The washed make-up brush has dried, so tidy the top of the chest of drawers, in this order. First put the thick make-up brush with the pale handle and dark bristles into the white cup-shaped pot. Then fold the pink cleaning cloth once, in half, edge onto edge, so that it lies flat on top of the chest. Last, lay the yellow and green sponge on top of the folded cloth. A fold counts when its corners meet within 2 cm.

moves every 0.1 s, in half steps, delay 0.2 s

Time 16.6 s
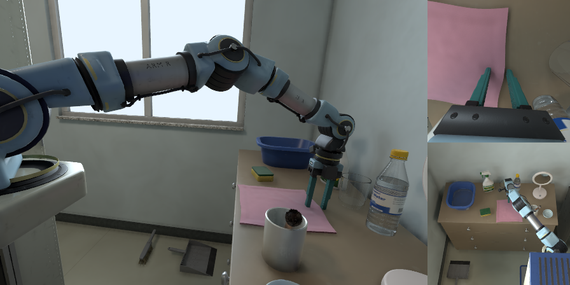C514 R582583390494600501599506490035e504485376

R500506500500500500464
hold
hold
hold
R499506497
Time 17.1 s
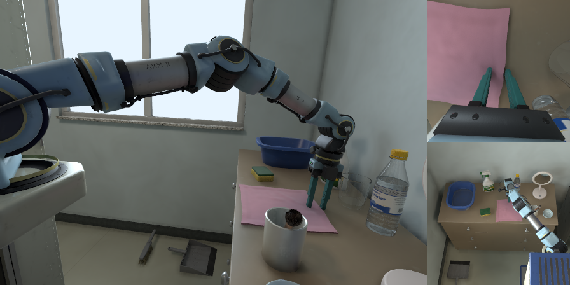C514 R582583390494600501599506490025e504485376

hold
hold
hold
hold
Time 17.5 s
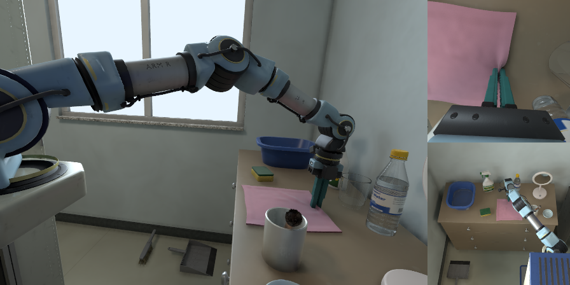C514 R582583390493600501599507490004e504485376

hold
R498500499498500473500
R497494498496500449500
R491492499494502440500
R490488497493502442500
R489488498492500444500
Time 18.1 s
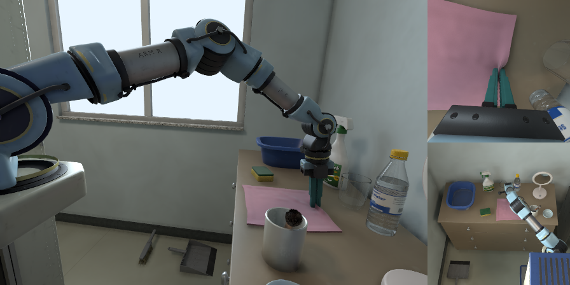C514 R582582390517598499598483490004e496475382

R488486500492500444500
R486486501494500443500
R482488499494500443500
R479488499493500445500
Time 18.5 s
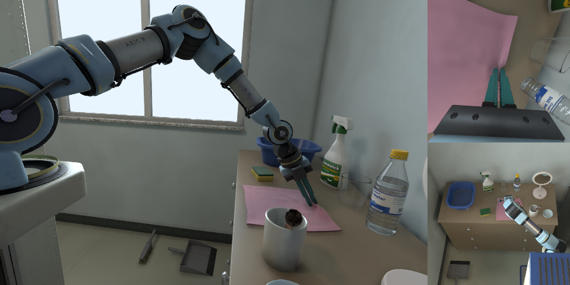C514 R580580390552585495585448491003e481465391

R476488502494500448500
R470488503494500455500
R468490502497500463500
R464494502498500476500
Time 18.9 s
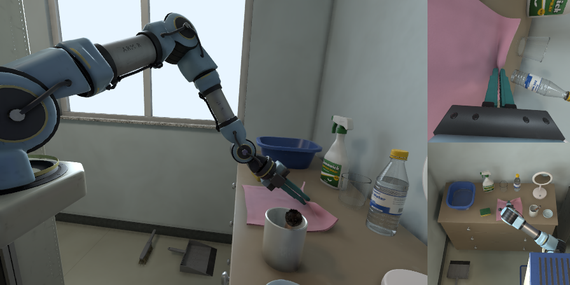C514 R574578391583555492554416495003e472468399

R457496502499500486500
R451496504499502490500e460512525
R448498506498500492500e455510524
R445498507499500495500e458504519
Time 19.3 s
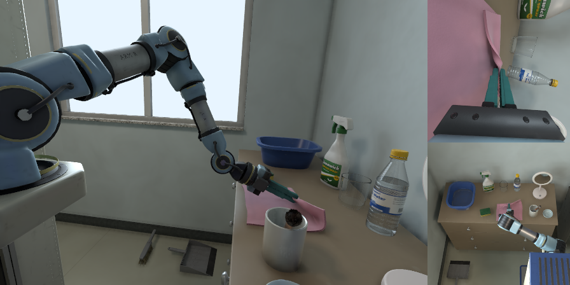C514 R565577391591541491540409496003e465473406

R444498504500500496500e460500516
R444498504
R446500505
R449500504
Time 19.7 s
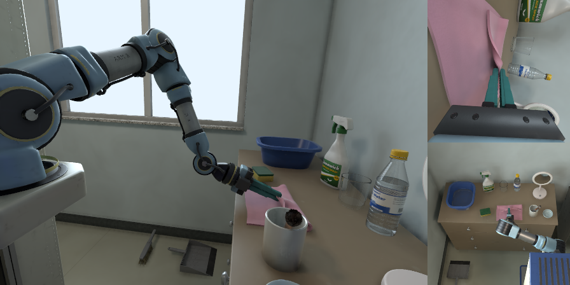C514 R553577393592537491537407496003e456474410

R449498504
R450498502
R453500505
R459498503
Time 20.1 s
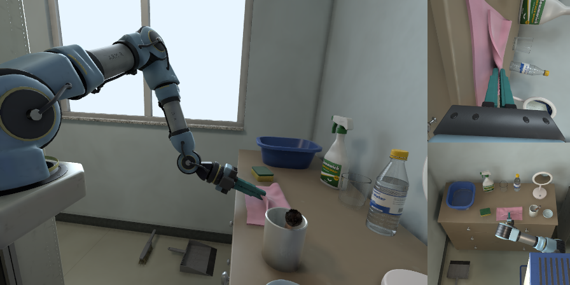C514 R541577394592537491537407496003e448472412

R464496502
R478498501
hold
hold
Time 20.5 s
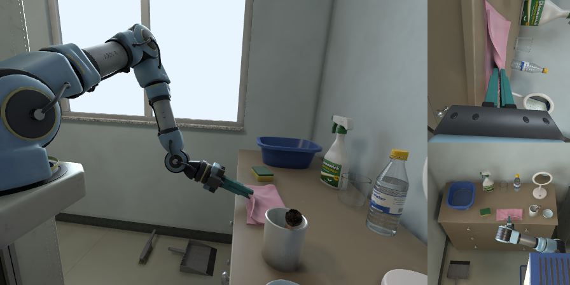C514 R533577395592537491537407496003e442471413

hold
hold
R500498500500500500515
hold
hold
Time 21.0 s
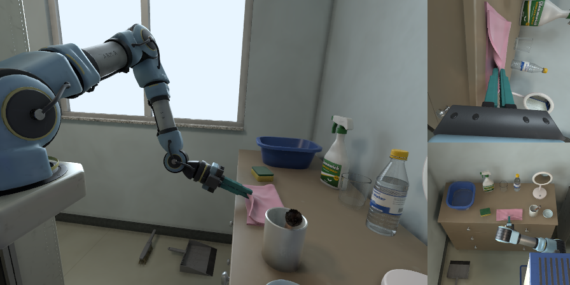C514 R533577395592537491537407496005e441471413

hold
R498498499
R484492500e479496504
R467486501e467488501
R459484503
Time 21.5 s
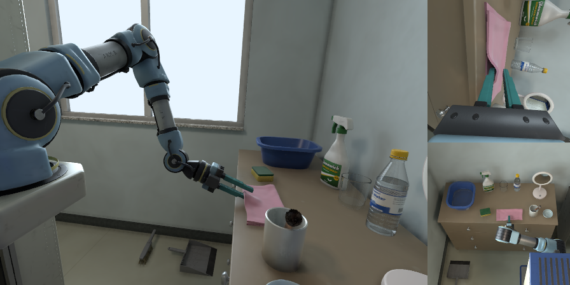C514 R533577395592537491537407496018e441471413

R464484502
R478488501
hold
hold
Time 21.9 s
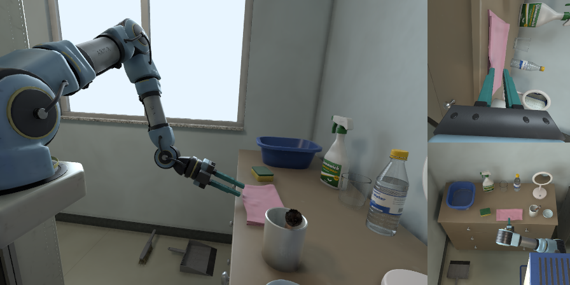C514 R525574396592537491537407496018e434467413

hold
hold
R503492507503500507540
R508486514510498515540
R513478524517494526540
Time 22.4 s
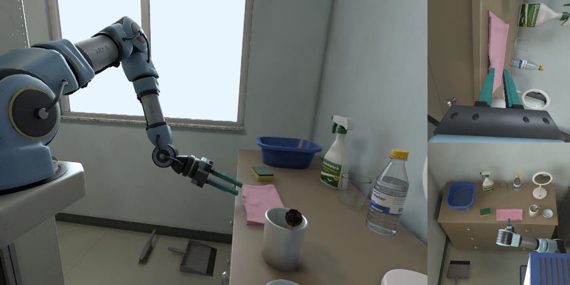C514 R524574396592538491538407496018e434466412

R520474533521490536540
R527470544521486543540
R531470553523484547534
R534472560521482550500
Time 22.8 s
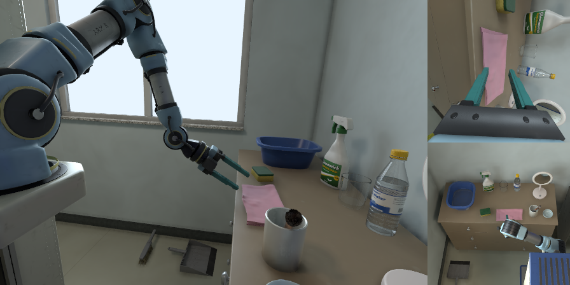C514 R528569402582557502557419487051e441451401

R536476564516478551500
R540482570510476550500
R542488574504478549500
R542496574495478548500
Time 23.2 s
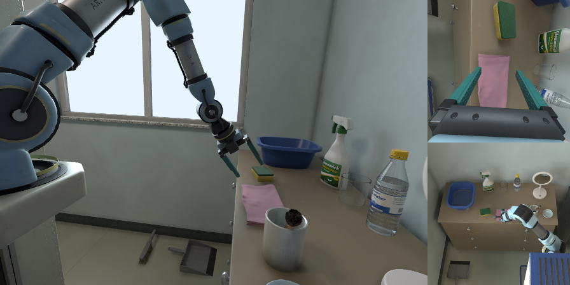C514 R536563416554581521584447489080e457436381

R541500571488480544500e558564535
R537506566484484539500e557582546
R535510563479488534500e558600551
R533512562477492526500e553612552
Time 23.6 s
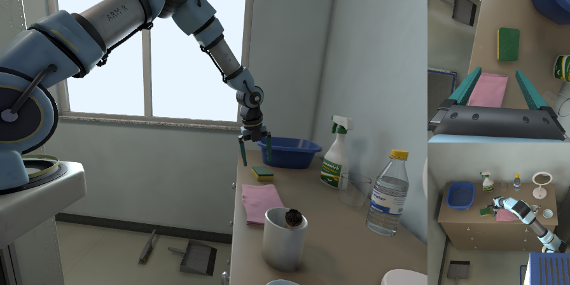C514 R545562432520596521598479504080e469444382

R532514556477496519500e546620548
R524512545482498510500
R515510533488498504500
R508502519493500500500
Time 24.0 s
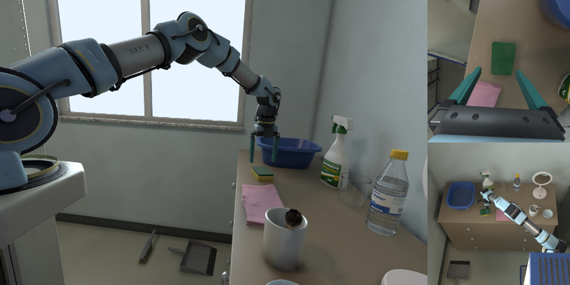C514 R553566444501600504599499511080e481468393

R503500507498500499500
hold
hold
R500512500
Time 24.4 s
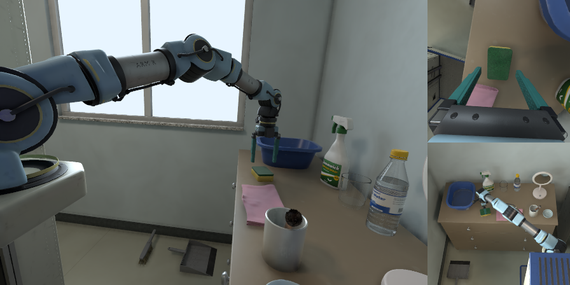C514 R554567447500600500599500512080e484480396

R500530500
R500548500
R500554500
R500546500
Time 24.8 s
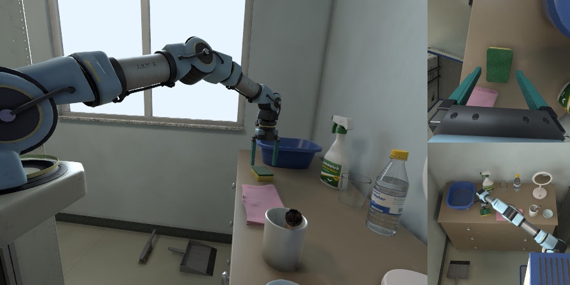C514 R555571448500600500599500512080e485481396

R498532499
R500514500
hold
R498498499
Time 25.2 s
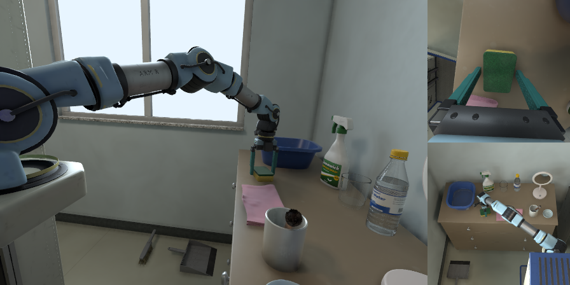C514 R555581448500600500599500512080e486487398

hold
R498498499500498500474
hold
hold
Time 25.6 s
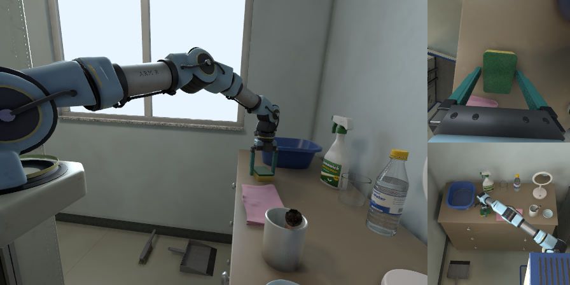C514 R555581448500600500599500512080e486487398

hold
hold
hold
R499496497
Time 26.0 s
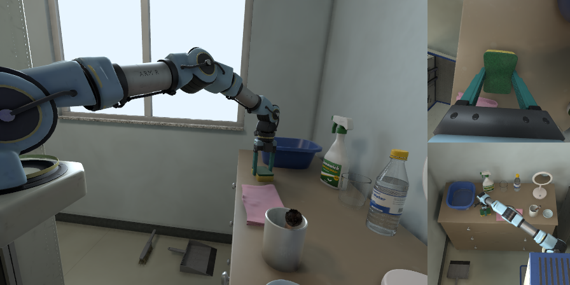C514 R555581448500600500599500513055e486487398

R498480492
R495462481500502500500
R491448457500504500500
R485444431500508500500
R479454406500512500500
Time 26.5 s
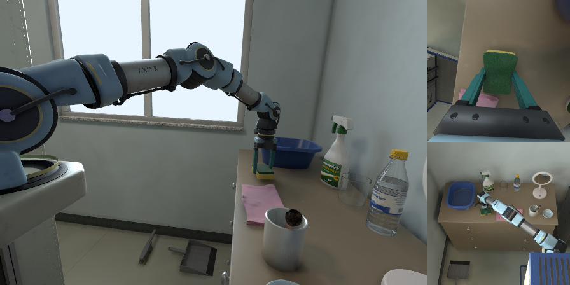C514 R554577446500600500599500512055e485483397

R473474389500514500500
R472488379500516500500
R473496377499516502500
R474508384499514502500
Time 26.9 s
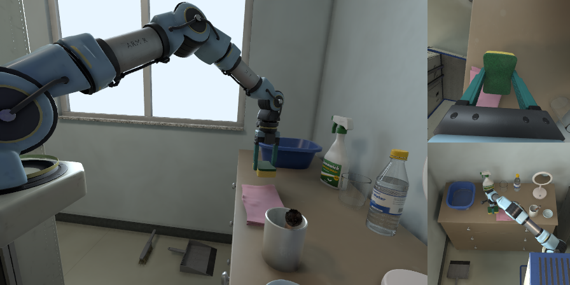C514 R550568427501600501600499504055e479462390

R475522394499512502500
R483534420498510499500
R489542449
R493536473
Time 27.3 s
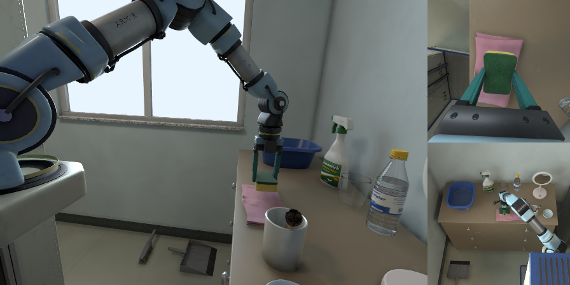C514 R544571401500600501600500493055e478450380

R497524486
R498512496
hold
hold
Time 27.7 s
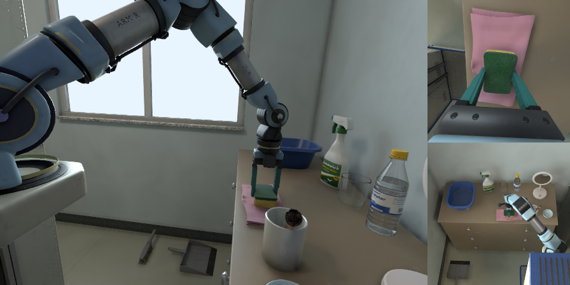C514 R543578394501600500600499491055e480451379

R498498499500500500525
hold
hold
hold
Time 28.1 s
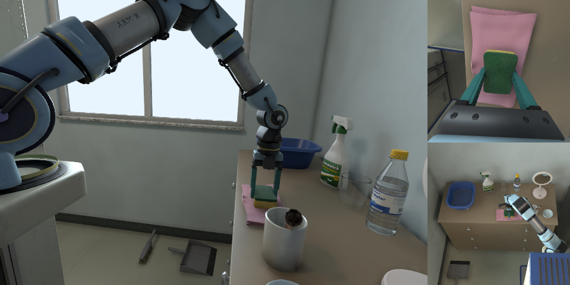C514 R542579394501600500600499491061e481451379

hold
hold
R500496500
R500480500
R500458500
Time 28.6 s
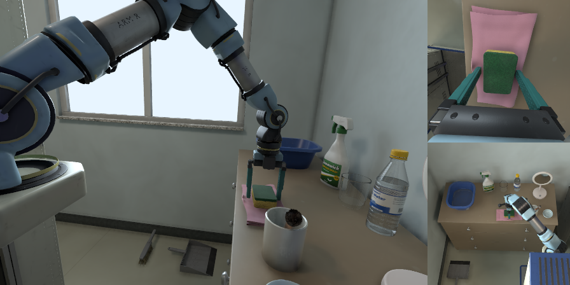C514 R542579394501600500600499491080e481451379

R498430499
R494408499
R486402501
R480410502
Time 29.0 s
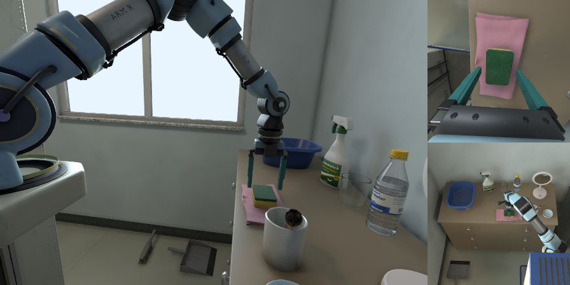C514 R542567394501600500600499491080e477446378

R480432502
R484456500
R489480498
R496494500
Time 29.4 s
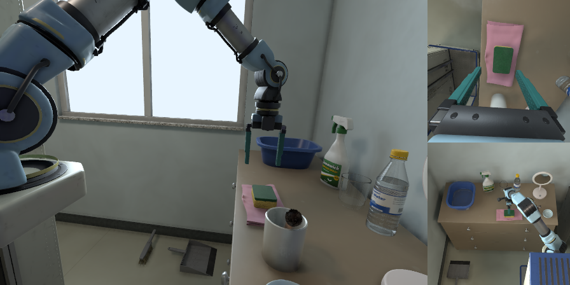C514 R538550394501600500600499491080e468436373

hold
R500498500
hold
hold
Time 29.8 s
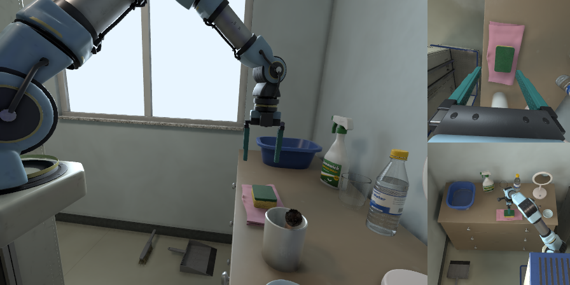C514 R537549394501600500600499491080e466435372

hold
hold
hold
hold
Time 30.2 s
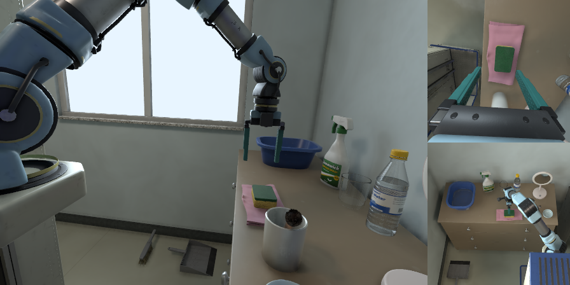C514 R538549394501600500600499491080e466435372

hold
hold
hold
hold
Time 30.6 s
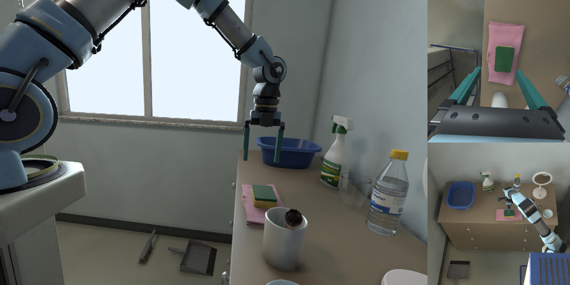C514 R538549394501600500600499491080e466435372

done
